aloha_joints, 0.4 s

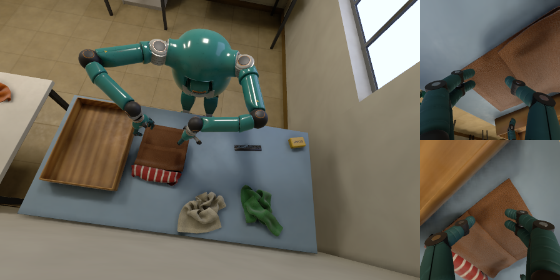R joints 107 85 -86 120 98 -75 -87, 435 -262 81, -1 3 -100, -81 59 3, 52, tips 0 -35 145, 12 34 146, -12 34 147. L joints 109 43 -78 102 -84 72 44, 453 -30 78, -3 -24 -97, 80 -59 12, 52, tips 0 35 145, 12 -34 146, -12 -34 146. Torso joints 412. Base. Camera 864 63 1117, -38 5 -92, -12 99 10
[1.900, 0.758, -1.365, 1.778, -1.469, 1.250, 0.773, 0.42, 0.000, 0.035, 0.145, 0.012, -0.034, 0.146, -0.012, -0.034, 0.146, 1.864, 1.491, -1.503, 2.093, 1.711, -1.317, -1.524, 0.41, 0.000, -0.035, 0.145, 0.012, 0.034, 0.146, -0.012, 0.034, 0.147, 0.412, 0.000, 0.000, 0.000]

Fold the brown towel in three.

[1.938, 0.719, -1.400, 1.822, -1.467, 1.284, 0.623, 0.41, 0.000, 0.036, 0.145, 0.012, -0.035, 0.146, -0.012, -0.034, 0.146, 1.856, 1.516, -1.505, 2.173, 1.692, -1.305, -1.232, 0.41, 0.000, -0.035, 0.145, 0.012, 0.034, 0.146, -0.012, 0.034, 0.147, 0.412, 0.000, 0.000, 0.000]
